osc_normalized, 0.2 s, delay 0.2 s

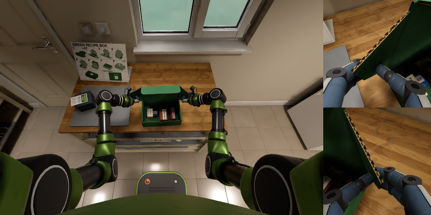R 627 -165 991, 67 30 -68, 50 -86 10, 0, tips 0 -13 144, 12 0 143, -12 6 145. L 622 172 993, 68 -29 -67, -47 -88 -10, 6, tips 0 6 145, 12 -11 147, -12 -23 148. Base. Head 0 60. Camera 101 0 1755, 50 0 -87, 0 -100 0

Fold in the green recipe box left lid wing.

[-0.060, 0.045, -0.008, 0.055, 0.004, -0.181, 0.99, 0.000, 0.000, 0.000, 0.000, 0.000, 0.000, 0.000, 0.000, 0.000, -0.050, -0.048, -0.008, -0.065, -0.010, 0.170, 1.00, 0.000, -0.023, -0.014, 0.000, 0.020, -0.013, 0.000, 0.008, -0.001, 0.000, 0.000, 0.000, 0.000, 0.000]
